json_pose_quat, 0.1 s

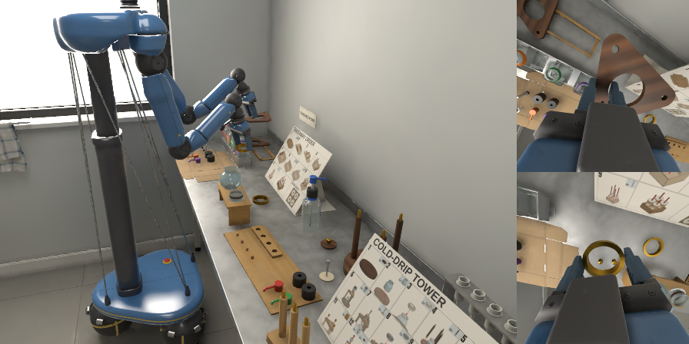R 471 -63 208, 22 9 -97, 39 -92 1, 75. L 593 175 283, 36 2 -93, 31 -95 9, 27. Base. Camera -15 -1736 824, 29 87 -40, 95 -31 1
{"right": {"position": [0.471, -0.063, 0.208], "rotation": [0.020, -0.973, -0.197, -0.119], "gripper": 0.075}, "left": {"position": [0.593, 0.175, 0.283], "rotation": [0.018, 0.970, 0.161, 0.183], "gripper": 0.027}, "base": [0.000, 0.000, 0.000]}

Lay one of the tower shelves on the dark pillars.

{"right": {"position": [0.471, -0.066, 0.208], "rotation": [0.022, -0.973, -0.197, -0.119], "gripper": 0.065}, "left": {"position": [0.593, 0.172, 0.283], "rotation": [0.017, 0.970, 0.161, 0.183], "gripper": 0.000}, "base": [0.000, -0.021, 0.000]}
